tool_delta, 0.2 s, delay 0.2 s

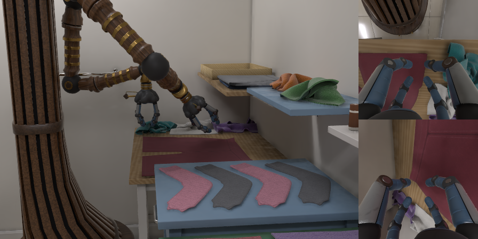R 153 440 1998, 64 75 17, -69 47 55, 61, tips 0 -40 179, 40 0 179, 0 40 179, -40 0 179. L -175 448 2108, 1 100 0, -76 0 64, 50, tips 0 35 179, 34 0 179, 0 -34 179, -35 0 179. Camera 1282, 0 20 98, 100 1 0

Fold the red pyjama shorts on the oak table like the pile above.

R485493542503504505505t500497500i503500500m500503500r497500500 L499501515500500500501t500500500i500500500m500500500r500500500
